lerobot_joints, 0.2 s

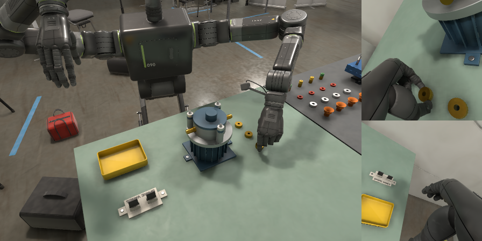R joints 136 58 -77 111 -86 102 -127, 435 -249 1129, 0 0 -100, 100 0 0, 96, tips 15 -12 123, 21 106 124, 4 106 125, -13 107 122, -28 104 102. L joints 122 67 -124 108 86 -38 12, 524 290 815, 1 0 -100, -86 50 -1, 13, tips 15 -28 124, 15 -67 125, 7 -45 62, -10 -43 56, -22 -42 51. Torso joints 175. Base. Camera 1037 -51 1417, -76 10 -65, 17 98 -5
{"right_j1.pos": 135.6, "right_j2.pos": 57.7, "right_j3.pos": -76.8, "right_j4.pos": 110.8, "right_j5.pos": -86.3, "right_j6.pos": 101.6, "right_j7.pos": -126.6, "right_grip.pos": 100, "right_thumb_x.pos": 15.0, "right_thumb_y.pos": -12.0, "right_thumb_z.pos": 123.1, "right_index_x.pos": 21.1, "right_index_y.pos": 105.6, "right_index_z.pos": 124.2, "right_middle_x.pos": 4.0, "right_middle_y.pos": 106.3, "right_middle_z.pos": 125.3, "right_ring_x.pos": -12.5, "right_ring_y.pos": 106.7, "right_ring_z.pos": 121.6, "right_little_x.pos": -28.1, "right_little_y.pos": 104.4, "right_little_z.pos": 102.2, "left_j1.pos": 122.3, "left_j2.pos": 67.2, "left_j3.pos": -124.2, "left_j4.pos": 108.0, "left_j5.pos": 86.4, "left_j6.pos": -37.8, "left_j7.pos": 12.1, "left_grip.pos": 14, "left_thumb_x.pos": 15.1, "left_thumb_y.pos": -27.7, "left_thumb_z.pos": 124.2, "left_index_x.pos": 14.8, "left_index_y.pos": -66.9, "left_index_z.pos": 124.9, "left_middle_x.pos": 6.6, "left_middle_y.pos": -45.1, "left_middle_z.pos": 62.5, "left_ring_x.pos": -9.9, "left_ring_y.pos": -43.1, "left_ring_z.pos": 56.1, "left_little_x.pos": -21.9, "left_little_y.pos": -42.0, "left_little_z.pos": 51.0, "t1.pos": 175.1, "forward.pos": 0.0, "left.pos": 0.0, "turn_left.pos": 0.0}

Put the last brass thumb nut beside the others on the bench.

{"right_j1.pos": 135.6, "right_j2.pos": 57.7, "right_j3.pos": -76.8, "right_j4.pos": 110.8, "right_j5.pos": -86.3, "right_j6.pos": 101.6, "right_j7.pos": -126.6, "right_grip.pos": 100, "right_thumb_x.pos": 14.9, "right_thumb_y.pos": -12.0, "right_thumb_z.pos": 123.1, "right_index_x.pos": 21.1, "right_index_y.pos": 105.6, "right_index_z.pos": 124.3, "right_middle_x.pos": 3.9, "right_middle_y.pos": 106.3, "right_middle_z.pos": 125.3, "right_ring_x.pos": -12.6, "right_ring_y.pos": 106.7, "right_ring_z.pos": 121.6, "right_little_x.pos": -28.2, "right_little_y.pos": 104.3, "right_little_z.pos": 102.2, "left_j1.pos": 122.3, "left_j2.pos": 67.2, "left_j3.pos": -124.2, "left_j4.pos": 108.0, "left_j5.pos": 86.4, "left_j6.pos": -37.7, "left_j7.pos": 12.1, "left_grip.pos": 15, "left_thumb_x.pos": 15.1, "left_thumb_y.pos": -26.9, "left_thumb_z.pos": 124.3, "left_index_x.pos": 14.8, "left_index_y.pos": -67.5, "left_index_z.pos": 124.9, "left_middle_x.pos": 6.6, "left_middle_y.pos": -44.3, "left_middle_z.pos": 63.1, "left_ring_x.pos": -9.9, "left_ring_y.pos": -42.1, "left_ring_z.pos": 56.1, "left_little_x.pos": -21.6, "left_little_y.pos": -42.0, "left_little_z.pos": 50.9, "t1.pos": 175.1, "forward.pos": 0.1, "left.pos": 0.0, "turn_left.pos": 0.0}
